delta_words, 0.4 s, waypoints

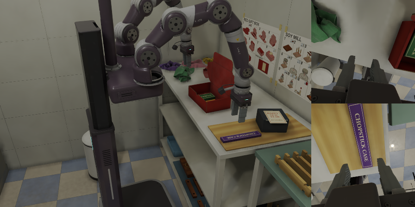R 350 638 1058, -1 100 0, 22 0 -98, 55. L 183 599 1663, 8 100 3, 35 0 -94, 32. Base. Camera 768, -2 47 88, 100 3 0

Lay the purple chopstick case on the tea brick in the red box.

R right 19 down 109 away 2 tipright 1 L left 1 B500500500
